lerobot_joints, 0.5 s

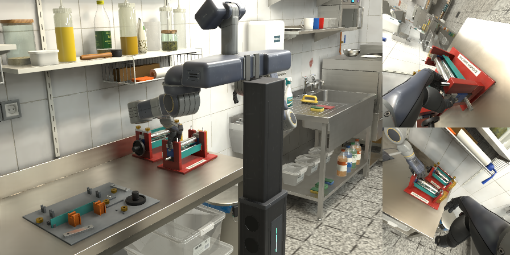R joints 99 52 -31 115 74 -115 -14, 282 -463 361, 0 0 -100, 100 1 0, 70, tips 15 4 124, 24 89 126, 6 89 125, -10 41 65, -22 39 59. L joints -16 73 -92 43 83 -36 -39, 559 -223 148, 37 2 -93, -1 100 2, 24, tips 18 -28 125, 21 -68 127, 3 -67 129, -12 -74 122, -28 -76 109. Torso joints 785. Base. Camera -834 1202 768, 64 -72 -26, -75 -66 -3
{"right_j1.pos": 99.0, "right_j2.pos": 51.9, "right_j3.pos": -31.1, "right_j4.pos": 115.1, "right_j5.pos": 73.6, "right_j6.pos": -115.5, "right_j7.pos": -13.8, "right_grip.pos": 73, "right_thumb_x.pos": 14.8, "right_thumb_y.pos": 4.0, "right_thumb_z.pos": 124.5, "right_index_x.pos": 23.8, "right_index_y.pos": 88.9, "right_index_z.pos": 125.6, "right_middle_x.pos": 6.4, "right_middle_y.pos": 89.4, "right_middle_z.pos": 125.3, "right_ring_x.pos": -9.9, "right_ring_y.pos": 40.6, "right_ring_z.pos": 65.5, "right_little_x.pos": -21.7, "right_little_y.pos": 39.2, "right_little_z.pos": 59.1, "left_j1.pos": -15.6, "left_j2.pos": 73.4, "left_j3.pos": -91.8, "left_j4.pos": 42.7, "left_j5.pos": 83.2, "left_j6.pos": -35.6, "left_j7.pos": -39.2, "left_grip.pos": 25, "left_thumb_x.pos": 17.5, "left_thumb_y.pos": -28.5, "left_thumb_z.pos": 125.2, "left_index_x.pos": 20.9, "left_index_y.pos": -67.5, "left_index_z.pos": 127.0, "left_middle_x.pos": 3.3, "left_middle_y.pos": -66.8, "left_middle_z.pos": 129.0, "left_ring_x.pos": -12.2, "left_ring_y.pos": -74.0, "left_ring_z.pos": 121.8, "left_little_x.pos": -27.9, "left_little_y.pos": -76.1, "left_little_z.pos": 108.9, "t1.pos": 785.1, "forward.pos": 0.0, "left.pos": 0.0, "turn_left.pos": 0.0}

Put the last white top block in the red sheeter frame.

{"right_j1.pos": 99.0, "right_j2.pos": 51.9, "right_j3.pos": -31.1, "right_j4.pos": 115.2, "right_j5.pos": 73.6, "right_j6.pos": -115.5, "right_j7.pos": -13.8, "right_grip.pos": 73, "right_thumb_x.pos": 14.7, "right_thumb_y.pos": 4.1, "right_thumb_z.pos": 124.5, "right_index_x.pos": 23.7, "right_index_y.pos": 88.9, "right_index_z.pos": 125.6, "right_middle_x.pos": 6.4, "right_middle_y.pos": 89.4, "right_middle_z.pos": 125.3, "right_ring_x.pos": -9.9, "right_ring_y.pos": 40.5, "right_ring_z.pos": 64.8, "right_little_x.pos": -21.4, "right_little_y.pos": 39.2, "right_little_z.pos": 58.7, "left_j1.pos": -15.5, "left_j2.pos": 73.4, "left_j3.pos": -91.8, "left_j4.pos": 42.8, "left_j5.pos": 83.1, "left_j6.pos": -35.6, "left_j7.pos": -39.1, "left_grip.pos": 31, "left_thumb_x.pos": 17.6, "left_thumb_y.pos": -24.6, "left_thumb_z.pos": 125.2, "left_index_x.pos": 21.0, "left_index_y.pos": -71.5, "left_index_z.pos": 126.8, "left_middle_x.pos": 3.2, "left_middle_y.pos": -70.6, "left_middle_z.pos": 128.7, "left_ring_x.pos": -12.2, "left_ring_y.pos": -78.1, "left_ring_z.pos": 121.8, "left_little_x.pos": -27.9, "left_little_y.pos": -80.2, "left_little_z.pos": 108.9, "t1.pos": 785.2, "forward.pos": 0.0, "left.pos": -0.1, "turn_left.pos": 0.0}
